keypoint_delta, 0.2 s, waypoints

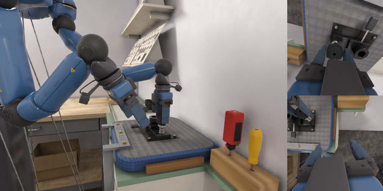R -22 149 467, 47 85 24, 46 0 -89, 94. L 83 224 687, 0 100 0, -32 0 95, 55. Base. Camera 368, 0 17 98, 100 -1 0

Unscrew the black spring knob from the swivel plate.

R500500500 L500500500513501462488501538 B500500500
